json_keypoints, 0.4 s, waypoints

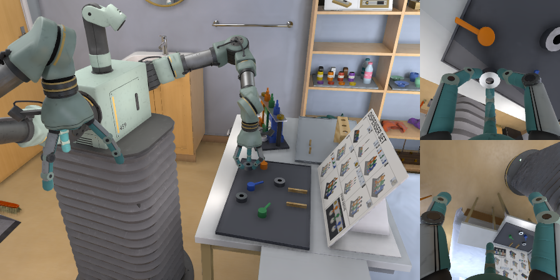R 279 -420 1175, 0 0 -100, 0 100 0, 142, tips 0 -82 147, 71 41 147, -71 41 147. L 468 195 847, 0 0 -100, 96 -27 0, 33, tips 0 23 146, 20 -12 146, -23 -13 146. Base. Camera 764 -868 1537, -35 81 -47, 93 38 -2
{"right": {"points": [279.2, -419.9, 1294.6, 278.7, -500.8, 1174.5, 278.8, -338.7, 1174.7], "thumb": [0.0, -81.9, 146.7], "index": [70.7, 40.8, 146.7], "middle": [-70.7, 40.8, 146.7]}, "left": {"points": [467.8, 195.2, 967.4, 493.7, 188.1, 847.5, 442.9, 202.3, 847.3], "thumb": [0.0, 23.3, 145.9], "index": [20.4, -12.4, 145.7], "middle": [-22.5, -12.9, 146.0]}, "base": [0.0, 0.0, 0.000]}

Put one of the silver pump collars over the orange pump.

{"right": {"points": [278.5, -418.2, 1295.2, 278.1, -499.3, 1175.3, 278.2, -337.2, 1175.2], "thumb": [0.0, -81.8, 146.7]}, "left": {"points": [418.1, 337.6, 1035.5, 437.2, 342.0, 915.6, 400.7, 331.7, 915.4], "thumb": [0.0, 11.6, 140.9], "index": [5.8, -3.0, 137.9], "middle": [-6.6, -4.7, 139.0]}, "base": [0.1, 0.2, 0.000]}
